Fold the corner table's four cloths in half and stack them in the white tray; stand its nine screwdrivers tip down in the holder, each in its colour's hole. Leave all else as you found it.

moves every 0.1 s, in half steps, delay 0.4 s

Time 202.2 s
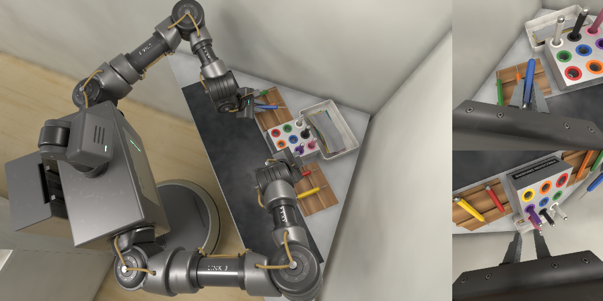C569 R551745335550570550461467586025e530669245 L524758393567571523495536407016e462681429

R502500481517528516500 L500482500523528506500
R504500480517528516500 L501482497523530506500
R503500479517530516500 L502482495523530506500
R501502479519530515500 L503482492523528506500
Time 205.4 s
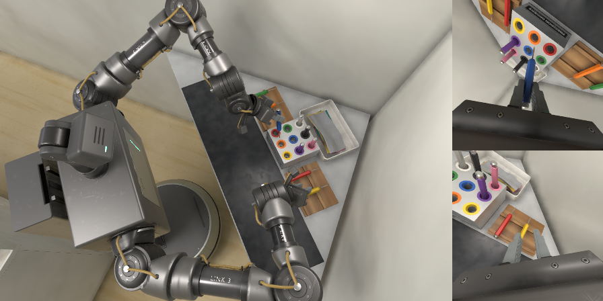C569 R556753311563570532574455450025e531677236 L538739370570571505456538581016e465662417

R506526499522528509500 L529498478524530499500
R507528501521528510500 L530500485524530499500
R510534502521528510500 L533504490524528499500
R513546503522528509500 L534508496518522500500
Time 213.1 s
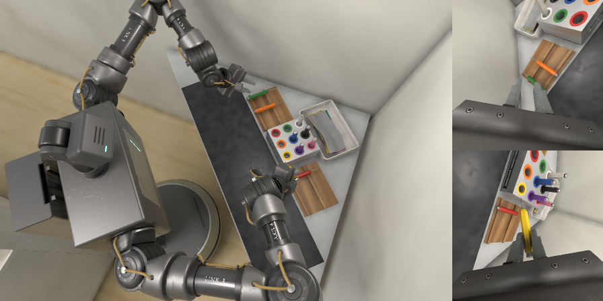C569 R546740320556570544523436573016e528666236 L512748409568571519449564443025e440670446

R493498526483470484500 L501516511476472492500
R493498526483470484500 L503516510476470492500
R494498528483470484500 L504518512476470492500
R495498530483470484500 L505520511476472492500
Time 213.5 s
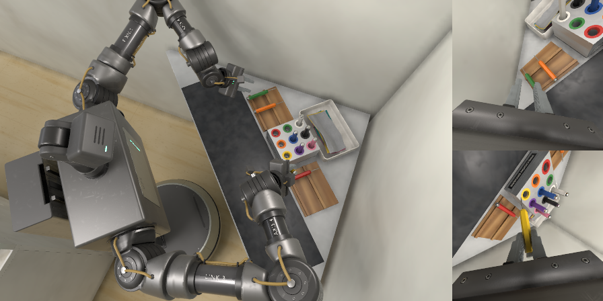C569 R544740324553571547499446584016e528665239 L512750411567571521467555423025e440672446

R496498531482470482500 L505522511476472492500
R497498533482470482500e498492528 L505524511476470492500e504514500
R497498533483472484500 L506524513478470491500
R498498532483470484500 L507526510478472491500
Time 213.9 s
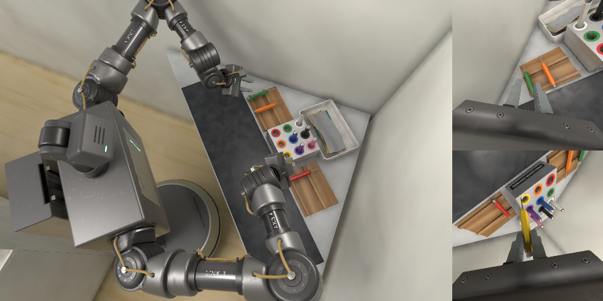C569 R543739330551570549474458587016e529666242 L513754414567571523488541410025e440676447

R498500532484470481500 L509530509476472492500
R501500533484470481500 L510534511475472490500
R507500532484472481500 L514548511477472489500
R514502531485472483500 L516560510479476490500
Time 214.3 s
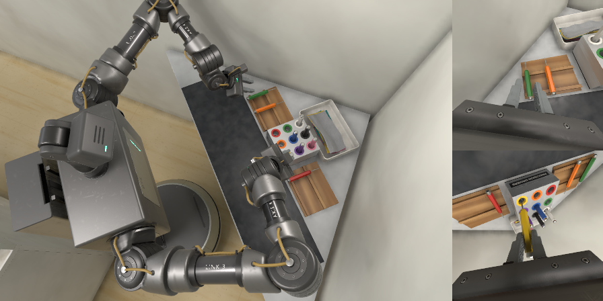C569 R542739337549571551451474583016e529665248 L514759416566571525510525404025e441680448

R518508527488478486500 L514554506486484494500e503542501
R522510521491486491500 L510540506492490497500
R514508511496492496500 L505522502
hold
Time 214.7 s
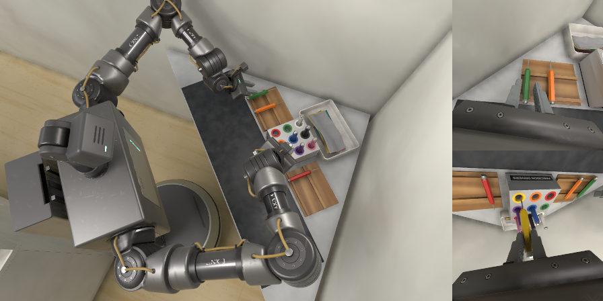C569 R543739344548571553432492573016e529665252 L517768418566571526531506405025e441688449

hold
R499498498
L500500500
hold
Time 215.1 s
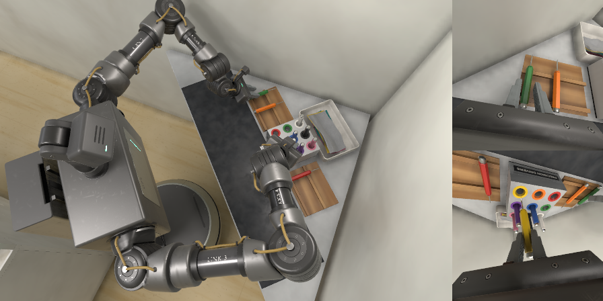C569 R547741348546571553425500566016e529667255 L519775419565571527537500407025e442695449

R500504500 L500502500
R497514499 L499504498
R497528499 L499510498
R497540499 L500514500
R497544499e506526508 L500518500
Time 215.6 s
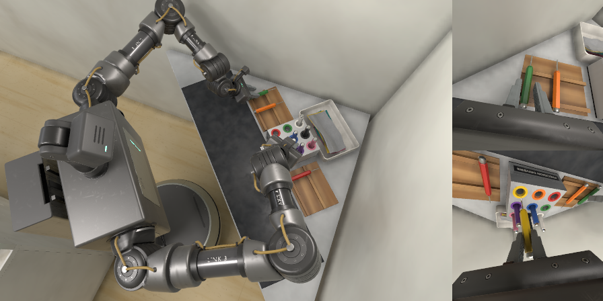C569 R547741347546571553425500566016e530668254 L519775419565571526537501407025e442695449

R497540499 L500518500
R497536499 L499516498
R497532499 L499516498
R500532500 L499516498
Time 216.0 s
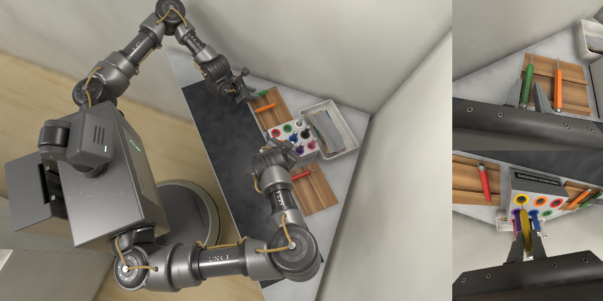C569 R546747347546571553425500566016e531672255 L519778419565571527537501407025e442696449

R500530500 L500512500
R500528500 L502506499
R500520500499500498500 L500502500
R499512498
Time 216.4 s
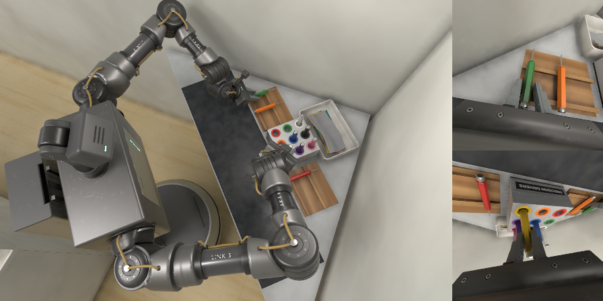C569 R546755347546571553425500566016e532677256 L518781419565571527537501407025e442699449

R499506498
hold
hold
hold
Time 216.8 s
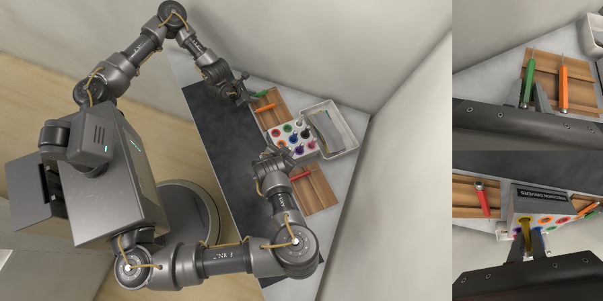C569 R546760347547571553425500566016e533682257 L519783419565571527537501407025e442700449

R500498500500500500510 L500500500500500500494
R500498500500500500509
hold
L500500500500500500494
hold
L500500500500500500494
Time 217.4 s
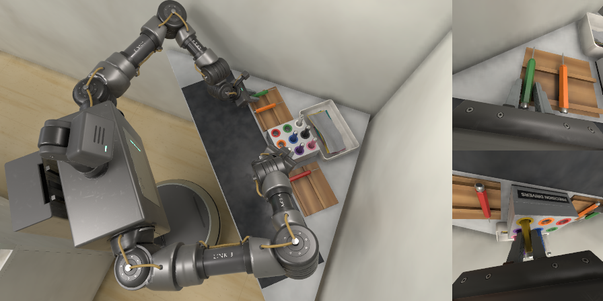C569 R546761347547571553425500566016e533682257 L519783419565571526537501407025e442700449

hold
hold
hold
hold
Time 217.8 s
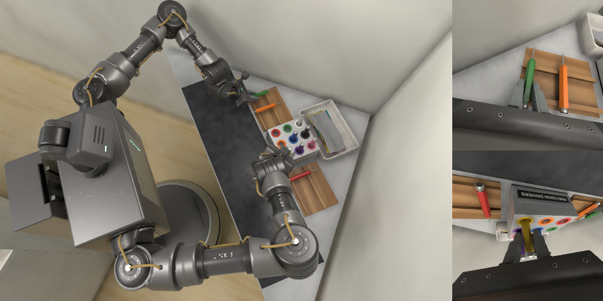C569 R546760347547571553425500566025e533682257 L519783419565571526537501407016e442700449

hold
R491488491 L500484500
R482476482 L499464498e501474502
R472458471503502501500 L496440497500502500500e498454501
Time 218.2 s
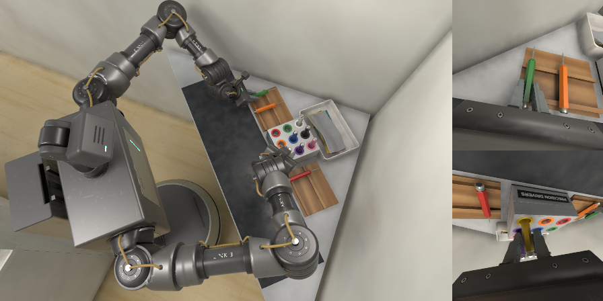C569 R546760347547571553425500566025e533682257 L519783419565571526537501407016e442700449

R468450463504504503500 L493428495505506502500e501444497
R471454461507514510500 L491436491513514504500e504450496
R480462470512522514500 L493446486520524508500e508454494
R489476479515526517500 L492464484522528509500
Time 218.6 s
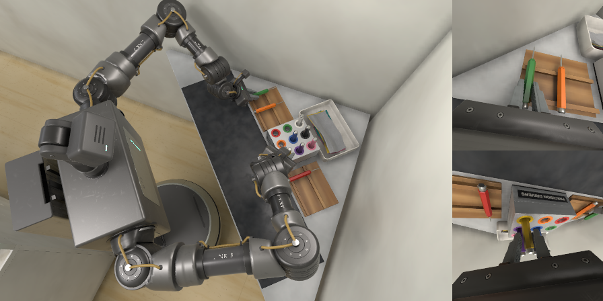C569 R544758345547571553425500566025e532680255 L519779419565571526537500407016e441698449

R495484485516528519500 L493472486522528509500
R495488487516530519500 L495474485525528510500
R495490487515530517500e494480505 L494476483525528510500
R496490488517530516500e496484504 L494478483524528508500
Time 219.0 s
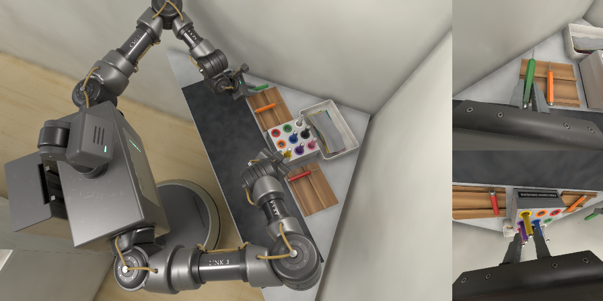C569 R538749338547571553431492572025e531672251 L517766417566571525527509404016e442688448

R500492491518530518500e496486504 L495478485524528508500
R500494491518528518500e496490504 L496480484524528508500
R500496491515528517500e497492504 L496482484522528509500
R500496491517528516500e496492506 L496482484522528509500
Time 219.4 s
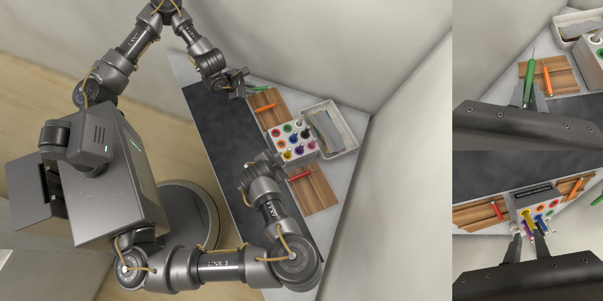C569 R537746335549571551450475583025e530668250 L516761414566571524506527404016e443682447

R501496493517530516500e498494505 L498480483524528508500
R503498492517530516500 L499482485524530508500
R504500491517530516500 L501482484524530508500
R504502491519528515500 L503482483523528506500
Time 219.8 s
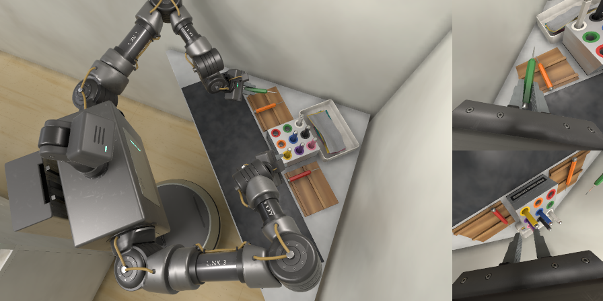C569 R537745333551571549472459587025e529666251 L515757411567571522484543411016e444677445

R503500492519528515500 L502482481523528506500
R504502489519530515500 L501482479523528506500e507476487
R504502489517530516500 L503480479523528506500e507476487
R503502492517528516500 L504482480523530506500e505480488
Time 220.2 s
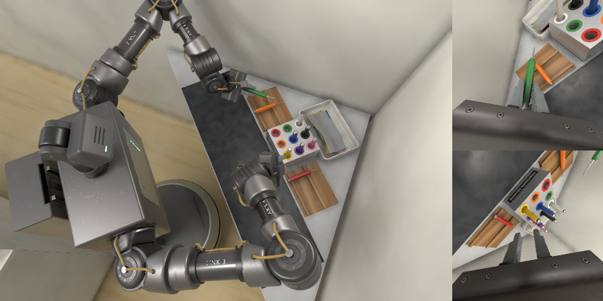C569 R538744331553571547496446584025e529666252 L514753407567571520464556425016e445674443

R503502492519528515500 L504484480523530506500
R503502492518528513500 L504484480523528506500
R503504492518528513500 L504486478523528506500
R504502494519530515500e497494508 L504486478523530506500
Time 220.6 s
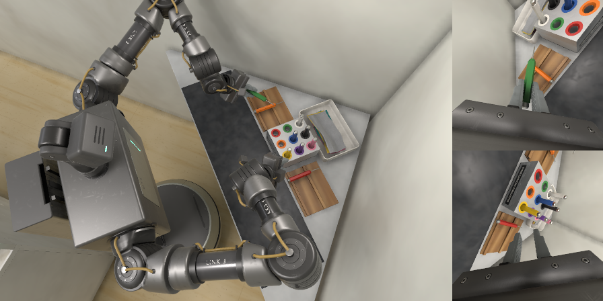C569 R539745329555570545520436574025e529666252 L515749403568571519447565445016e447669440

R504504491519530515500 L506486477525530505500
R503502492520530512500 L506486477524528504500
R503504492520528512500 L506486477522528504500
R504504494521528514500 L506488477522530504500
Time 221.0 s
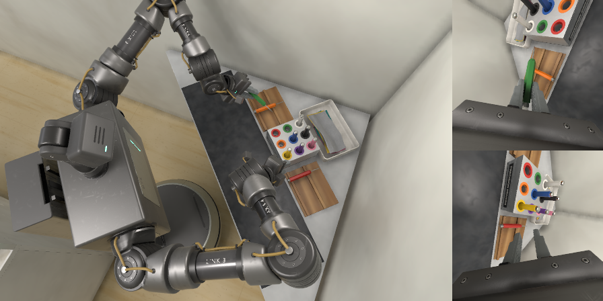C569 R539745328557570543541431559025e529666253 L516746399568571516435570470016e448666438

R504506494521530514500 L506490477522530504500
R502506495520530512500 L506490477524528504500
R502504495518528513500 L507490479524528504500
R502504495520528512500e496494511 L509492478524530504500e509488487
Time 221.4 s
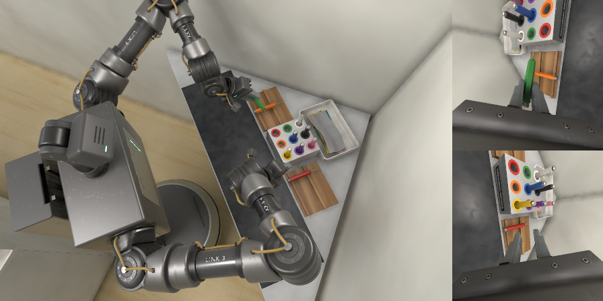C569 R540746326558570541559429538025e529665254 L517743394569571514429570497016e450663435

R502506495520530512500 L509494478524530504500e507488487
R503506496520530512500 L509496478524530504500
R503508496520528512500 L509498478521528503500
R504510498522528512500 L516498478523528502500
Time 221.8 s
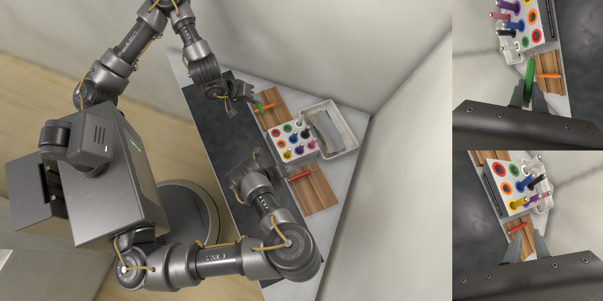C569 R541747325560570538572432514025e529666255 L518741389570571512429566524016e452661432

R506512499522530512500 L521496478523530502500
R510512502520530512500 L523496479524530504500
R510514502520528512500 L525498483523530502500
R511516504521528510500 L528498484523530502500
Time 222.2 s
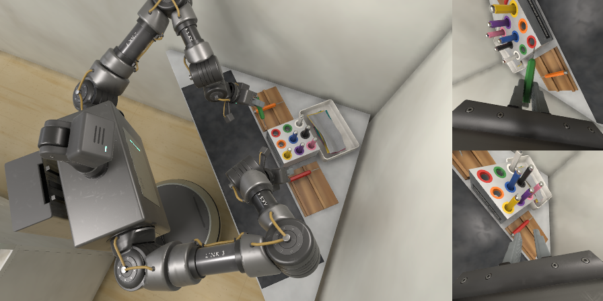C569 R541748324561570536578438488025e528665258 L520740385570571509435558550016e454660429

R513516503521530510500 L532498484523530502500
R515516504522530512500 L534498483525530501500
R515520504522528512500 L535498485524530499500e512500485
R515522504522528509500 L535498485522530500500
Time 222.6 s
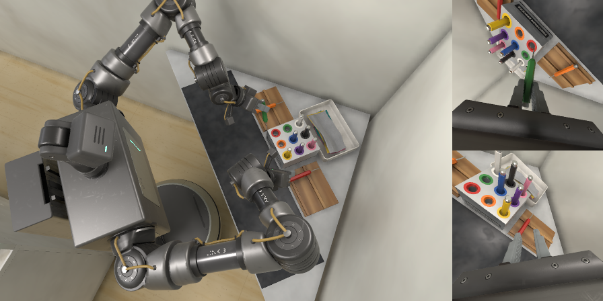C569 R543751324563571533577449462025e529668260 L525739380570571506448546572016e457661427

R516522505522528509500e502518513 L538498486522528500500
R517524507521530510500e504524512 L539500489525530501500
R518524509521528510500e511550495 L542498490524530499500
R518528509522528509500e520620472 L542500490524528499500
